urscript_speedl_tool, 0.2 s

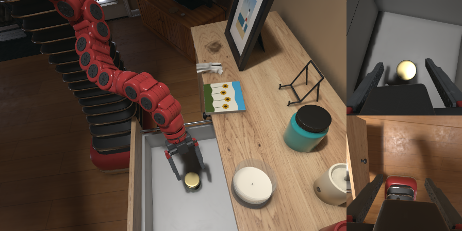R -513 369 146, 0 100 0, -100 0 -8, 80. L -52 702 272, 20 86 -47, -92 0 -39, 80. Camera 1435, -13 80 59, 99 16 0

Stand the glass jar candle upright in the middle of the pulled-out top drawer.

speedl(in_tool([0.000, -0.005, 0.000, 0.00, 0.00, 0.00]), a=5) # right
rq_move(0) # right
speedl(in_tool([0.064, -0.004, -0.123, 0.00, 0.00, 0.00]), a=5) # left
rq_move(0) # left
